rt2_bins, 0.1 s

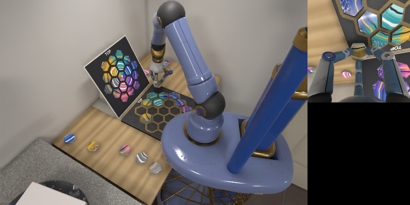R 311 -357 81, 1 0 -100, 90 44 0, 34, tips 0 -24 147, 23 13 147, -22 12 147. Base. Camera 168 542 892, 12 -66 -74, -99 -17 -1

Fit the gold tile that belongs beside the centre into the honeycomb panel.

0 128 149 128 128 128 150 220 128 128 128 128 128 128 128 128 128 128 128 128
